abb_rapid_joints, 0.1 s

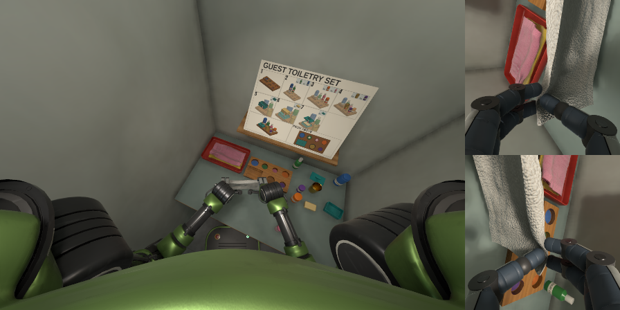R joints -17 -26 118 -2 -85 16, 397 -158 977, 73 1 -68, 68 1 73, 0, tips 0 -6 142, 12 10 145, -12 9 145. L joints -43 -17 111 -5 -89 43, 396 39 977, 73 1 -68, -68 0 -73, 0, tips 0 6 141, 12 -9 145, -12 -9 145. Torso joints 821. Base. Head 0 60. Camera 98 0 1810, 50 0 -87, 0 -100 0
T_ROB_R: MoveAbsJ [-16.8,-26.4,117.9,-1.8,-84.6,16.1], vmax, fine, tool0;
T_ROB_R: g_MoveTo 0.0;
T_ROB_R: Set_thumb [0.0,-6.1,141.6];
T_ROB_R: Set_index [11.5,9.9,145.4];
T_ROB_R: Set_middle [-11.5,9.3,145.2];
T_ROB_L: MoveAbsJ [-42.6,-16.9,111.2,-4.9,-89.1,42.8], vmax, fine, tool0;
T_ROB_L: g_MoveTo 0.0;
T_ROB_L: Set_thumb [0.0,5.7,141.2];
T_ROB_L: Set_index [11.5,-8.8,145.1];
T_ROB_L: Set_middle [-11.5,-9.3,144.6];
Set_torso [820.7];
Set_base [0.0,0.0,0.0];
Set_head [0.1,60.2];

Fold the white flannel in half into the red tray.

T_ROB_R: MoveAbsJ [-16.8,-26.4,120.1,-1.9,-86.8,16.0], vmax, fine, tool0;
T_ROB_R: Set_thumb [0.0,12.5,130.8];
T_ROB_R: Set_index [11.5,-9.2,136.0];
T_ROB_R: Set_middle [-11.5,-8.6,136.3];
T_ROB_L: MoveAbsJ [-42.6,-16.9,113.4,-4.9,-91.4,42.7], vmax, fine, tool0;
T_ROB_L: g_MoveTo 0.2;
T_ROB_L: Set_thumb [0.0,-12.5,130.7];
T_ROB_L: Set_index [11.5,8.8,136.3];
T_ROB_L: Set_middle [-11.5,8.0,136.1];
Set_torso [807.5];
Set_head [0.2,60.2];
